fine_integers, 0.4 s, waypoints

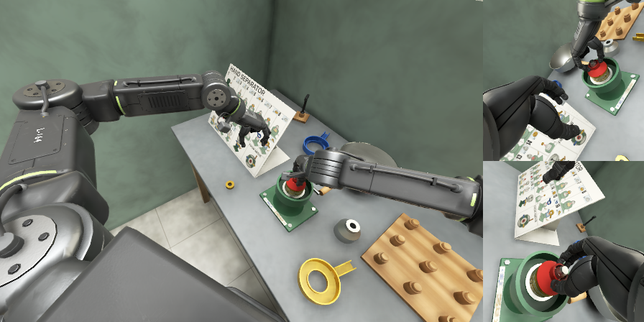R 497 42 928, 1 1 -100, 93 37 1, 26, tips 13 20 104, 20 58 106, 5 58 106, -9 35 50, -18 34 45. L 502 198 1000, 0 0 -100, -64 77 0, 46, tips 12 -10 105, 20 -68 105, 5 -69 105, -8 -34 55, -18 -33 50. Base. Head 28 50. Camera 122 37 1415, 56 30 -77, 47 -88 0
49709,4167,92798,-17579,-26033,-166,2553,1276,1998,10418,2016,5810,10563,527,5812,10551,-857,3521,4974,-1794,3392,4542,50237,19793,100037,10755,-29507,61,4637,1249,-983,10478,2018,-6844,10549,519,-6915,10539,-803,-3360,5526,-1762,-3268,5034,0,0,0,4856,8799

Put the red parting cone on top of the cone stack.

49695,4171,92478,-17639,-26124,-207,1031,1276,2397,10318,2016,5609,10463,513,5437,10418,-867,3540,4944,-1753,3391,4542,50228,19832,100028,10548,-29614,76,4633,1301,-985,10382,2132,-6867,10445,514,-6934,10527,-808,-3358,5529,-1743,-3270,5046,21,23,6,4855,8799
